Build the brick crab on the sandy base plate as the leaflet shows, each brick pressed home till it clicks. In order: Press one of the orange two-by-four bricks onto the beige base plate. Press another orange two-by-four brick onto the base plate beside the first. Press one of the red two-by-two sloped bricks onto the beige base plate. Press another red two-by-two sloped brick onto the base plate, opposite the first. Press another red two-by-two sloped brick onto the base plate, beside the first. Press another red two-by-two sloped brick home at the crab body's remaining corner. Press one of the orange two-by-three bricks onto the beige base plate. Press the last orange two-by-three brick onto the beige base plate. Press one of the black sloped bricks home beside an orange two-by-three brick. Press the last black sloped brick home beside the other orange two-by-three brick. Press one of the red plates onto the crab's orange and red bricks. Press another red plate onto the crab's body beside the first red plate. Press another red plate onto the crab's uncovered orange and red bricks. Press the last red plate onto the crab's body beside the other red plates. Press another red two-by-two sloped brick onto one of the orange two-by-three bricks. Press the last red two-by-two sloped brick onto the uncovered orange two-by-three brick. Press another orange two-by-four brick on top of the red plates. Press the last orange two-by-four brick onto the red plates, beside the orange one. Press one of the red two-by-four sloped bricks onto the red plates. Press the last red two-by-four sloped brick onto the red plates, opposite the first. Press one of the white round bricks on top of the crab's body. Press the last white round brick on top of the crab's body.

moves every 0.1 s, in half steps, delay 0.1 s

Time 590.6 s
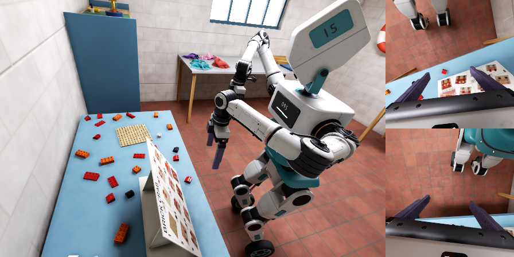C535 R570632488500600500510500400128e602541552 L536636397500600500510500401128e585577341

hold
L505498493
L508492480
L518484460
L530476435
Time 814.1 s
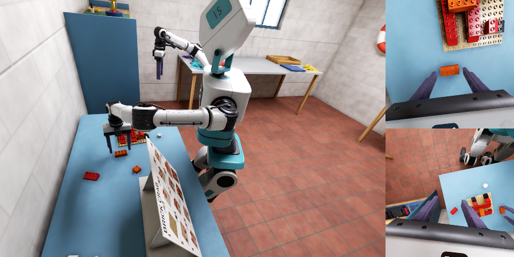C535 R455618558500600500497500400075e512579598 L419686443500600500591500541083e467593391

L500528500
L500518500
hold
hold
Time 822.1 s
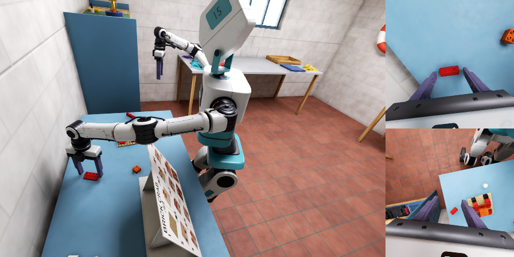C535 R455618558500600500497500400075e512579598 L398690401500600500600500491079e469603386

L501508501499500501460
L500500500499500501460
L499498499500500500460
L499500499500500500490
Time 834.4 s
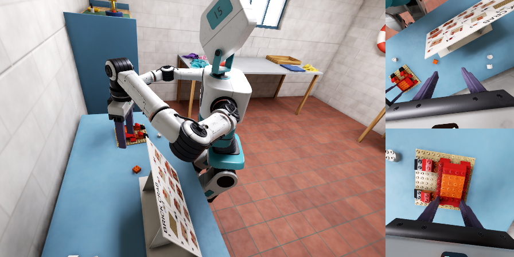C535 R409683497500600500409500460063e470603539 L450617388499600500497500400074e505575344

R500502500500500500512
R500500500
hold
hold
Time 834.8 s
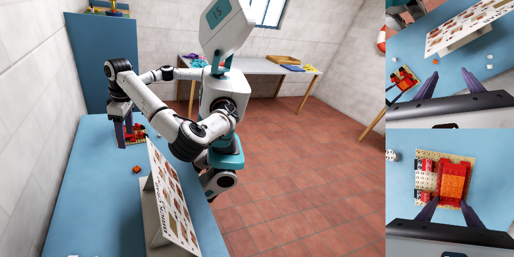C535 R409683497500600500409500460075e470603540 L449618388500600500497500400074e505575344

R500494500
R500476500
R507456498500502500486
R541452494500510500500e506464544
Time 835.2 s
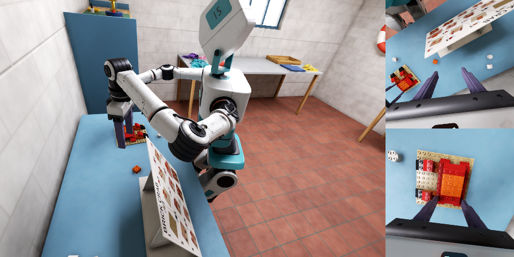C535 R410678497500600500408500460075e470600542 L449618388500600500497500400074e505575344

R578460493500520500500e512462566 Le500498500
R602476491501532499500
R613490488500542497500
R618502488500548497500
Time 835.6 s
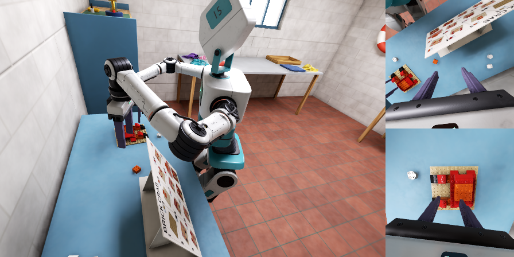C535 R431672495499600501402499482061e473594556 L449618388500600500497500400074e505575344

R618502488499550499500
R616502488500548497500
R610508488498540496500
R593520491500528497500
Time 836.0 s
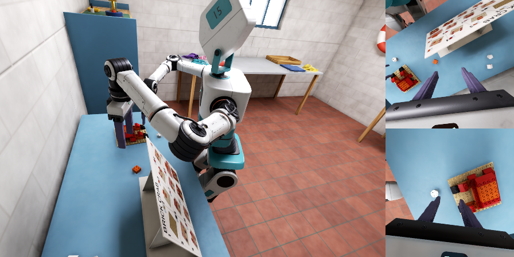C535 R456673492499600500401499517061e476593564 L449618388500600500497500400074e505575344

R575532493500516497500
R541542494
R513548498500502497500e497520492
R501538499
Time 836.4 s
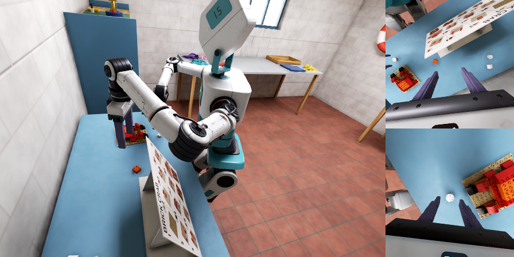C535 R466682491500600500403500524061e476597563 L449618388500600500497500400074e505575344

R501522499
R500510500
hold
R500500500
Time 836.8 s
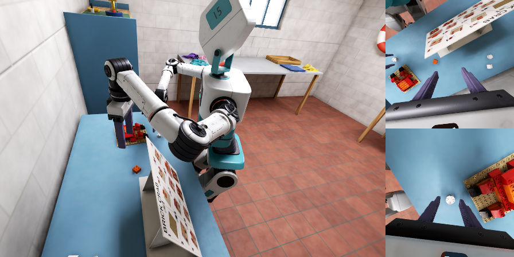C535 R466685491501600500403501524061e476599563 L449618388500600500497500400074e505575344

hold
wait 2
R499502501499482501486
R499504501499462501500
R501506501500444500500
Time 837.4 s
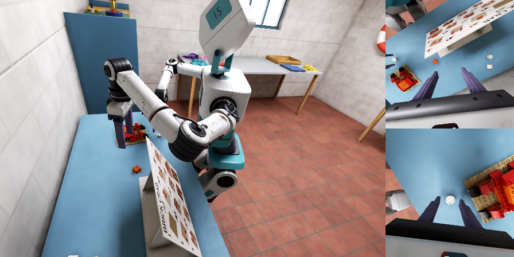C535 R466685491500600500401500515061e476599564 L449618388500600500497500400074e505575344

R501506501500432500500
R499508501500428500500
R500512503500432500500
R501522501500460500500
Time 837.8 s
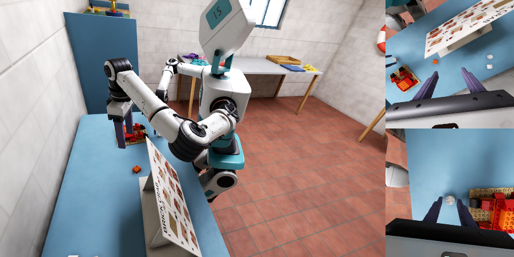C535 R466687492500600500407500464047e476599563 L449618388500600500497500400074e505575344

R500528500500488500500
R500518500
R500506500500500500460
R500502500500500500460
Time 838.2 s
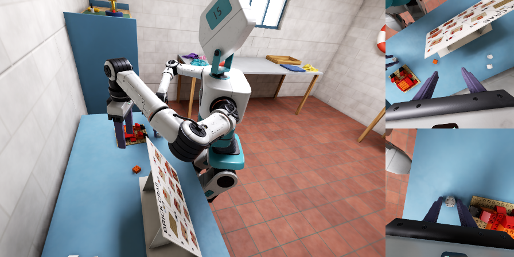C535 R466691492500600500411500454047e476601563 L449618388500600500497500400074e505575344

R500500500500500500460
hold
R500500500500500500469
hold
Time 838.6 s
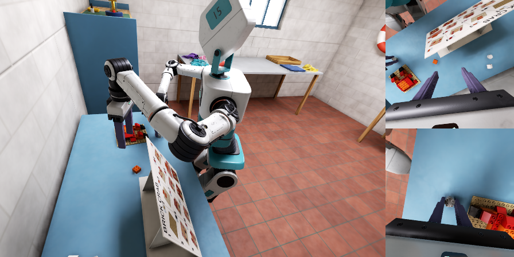C535 R466691492500600500412500453030e476601563 L449618388500600500497500400074e505575344

R500496500
R500480500e499482499
R500460500
R499436501
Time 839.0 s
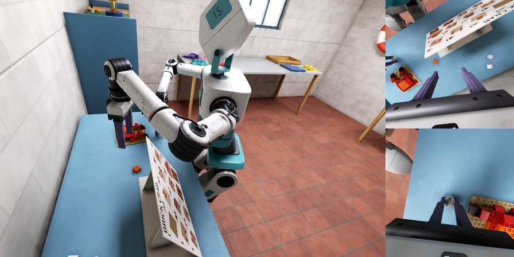C535 R466687492500600500412500453030e476598563 L449618388500600500497500400074e505575344

R490422502
R459436503501502499500
R424458505501504499500
R400478505500504500500
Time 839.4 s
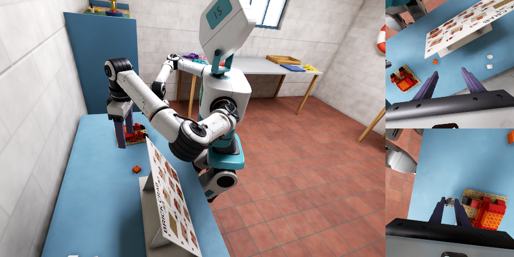C535 R457673492501600500411501455030e476591564 L449618388500600500497500400074e505575344

R391492505499504501500
R387500507500506503500
R387502507
R393504506500504503500
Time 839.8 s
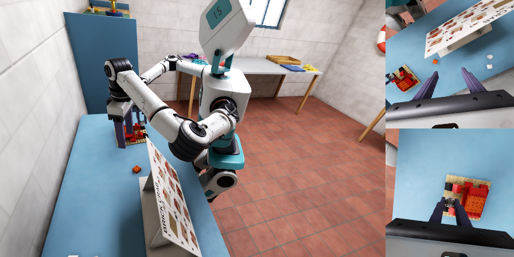C535 R435672494501600500409501458030e474592558 L449618388500600500497500400074e505575344

R404510506
R427518505
R451522503
R473518502
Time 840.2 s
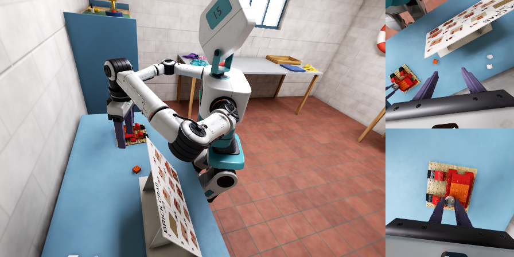C535 R416675495501600499409501459030e470596546 L449618388500600500497500400074e505575344

R490512502
hold
hold
hold
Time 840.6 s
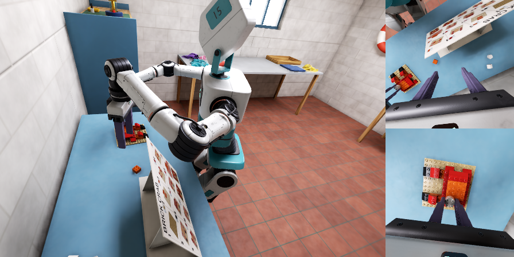C535 R415676495500600500409500459030e470597545 L449618388500600500497500400074e505575344

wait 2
R501508499
R503514497500502500500
R499510501
R496500504
R493500502
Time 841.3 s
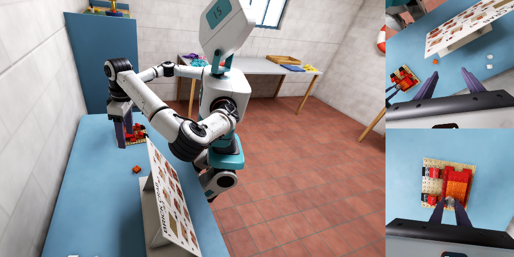C535 R415678495500600500409500460030e470598545 L449618388500600500497500400074e505575344

hold
R504502496
R511504494
R507512498
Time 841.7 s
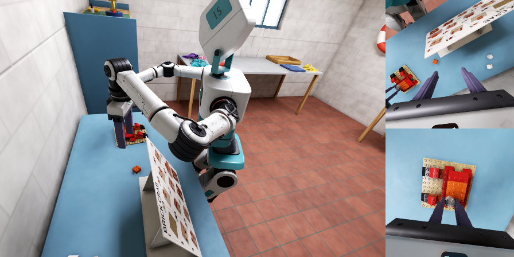C535 R415678495500600500408499460030e470598545 L449618388500600500497500400074e505575344

R500520503
R499520501
hold
hold
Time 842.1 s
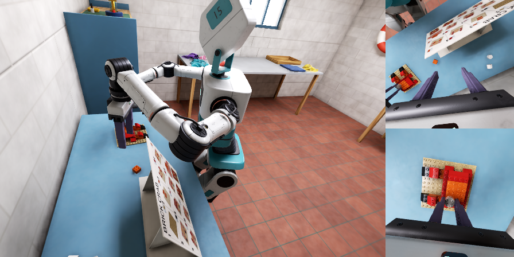C535 R415679494500600500408500460030e470599544 L450618388499600500497500400074e505575344

R500508503501500499506
R500500500501500499512
hold
hold
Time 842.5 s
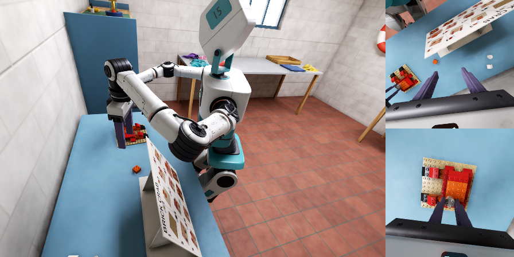C535 R415679494500600500408500460042e470598544 L449618388500600500497500400074e505575344

hold
R500494500
R500476500
R503452503500498500500
